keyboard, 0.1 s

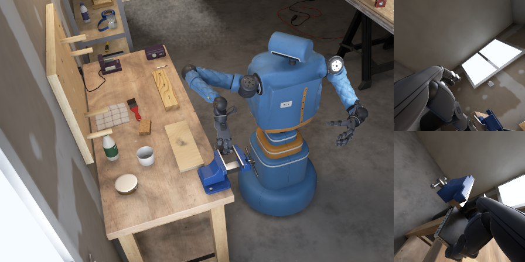R -17 1413 1366, -25 97 -7, 28 0 -96, 71, tips 17 3 124, 28 91 125, 6 91 124, -13 42 57. L 531 1366 1372, -99 -3 -17, -17 1 99, 96, tips 17 13 122, 29 -106 124, 6 -107 125, -18 -107 121. Camera 1501, -7 69 72, 99 10 0

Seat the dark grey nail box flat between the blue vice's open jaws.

R> d2 s5 x14
